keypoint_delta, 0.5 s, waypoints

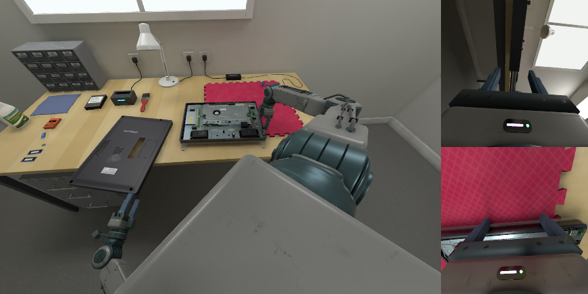R 267 656 727, -2 100 -1, 4 -1 -100, 110. L -387 675 241, 9 0 100, 0 -100 0, 61. Camera 1438, 0 78 62, 100 0 0

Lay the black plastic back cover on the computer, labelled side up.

R458499488489500500495500501 L498501500501500500501500500
